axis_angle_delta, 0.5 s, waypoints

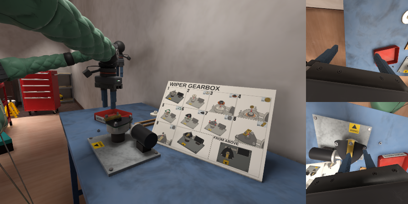R 626 -276 1027, 0 0 -100, -54 84 0, 36. L 809 275 1124, 0 0 -100, 0 -100 0, 110. Camera 518 -903 1183, 44 87 -22, 90 -44 3

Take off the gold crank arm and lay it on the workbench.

right position: 0.6 -2.4 -1.0; rotation: -0.01 0.01 -1.00 23.8
left position: 0.1 -0.1 0.0
